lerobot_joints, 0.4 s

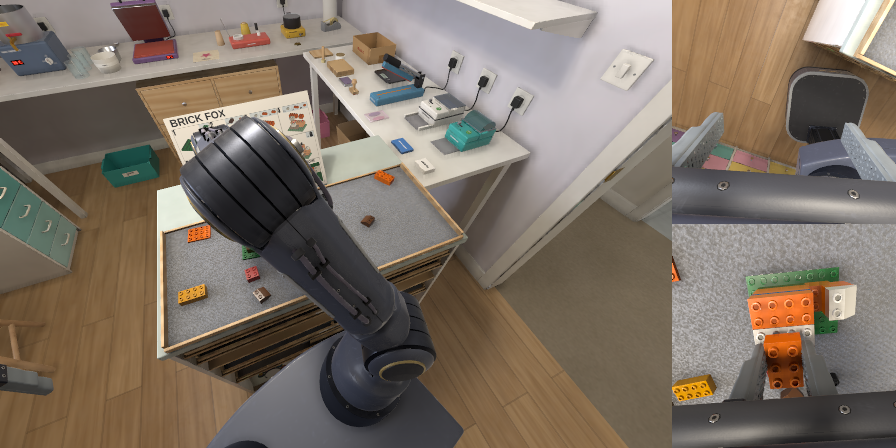R joints -51 46 -61 90 21 65 19, 491 -149 134, 0 0 -100, -47 -88 0, 30. L joints -1 -6 0 109 -20 79 5, 328 291 234, 0 0 -100, 0 -100 0, 110. Torso joints 534. Base. Head -40 52. Camera 29 -48 660, 47 -40 -79, -65 -76 0
{"right_j1.pos": -51.3, "right_j2.pos": 45.6, "right_j3.pos": -60.6, "right_j4.pos": 90.3, "right_j5.pos": 20.5, "right_j6.pos": 64.5, "right_j7.pos": 18.8, "right_grip.pos": 28, "left_j1.pos": -0.9, "left_j2.pos": -6.4, "left_j3.pos": -0.2, "left_j4.pos": 109.0, "left_j5.pos": -20.5, "left_j6.pos": 78.5, "left_j7.pos": 5.0, "left_grip.pos": 100, "t1.pos": 533.6, "forward.pos": 0.0, "left.pos": 0.0, "turn_left.pos": 0.0, "pan.pos": -40.4, "tilt.pos": 52.2}

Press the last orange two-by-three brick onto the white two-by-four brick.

{"right_j1.pos": -50.6, "right_j2.pos": 46.1, "right_j3.pos": -59.8, "right_j4.pos": 91.3, "right_j5.pos": 20.8, "right_j6.pos": 62.9, "right_j7.pos": 18.0, "right_grip.pos": 0, "left_j1.pos": -0.9, "left_j2.pos": -6.4, "left_j3.pos": -0.2, "left_j4.pos": 108.9, "left_j5.pos": -20.5, "left_j6.pos": 78.5, "left_j7.pos": 5.0, "left_grip.pos": 100, "t1.pos": 533.6, "forward.pos": 0.0, "left.pos": -0.1, "turn_left.pos": 0.0, "pan.pos": -40.4, "tilt.pos": 52.2}
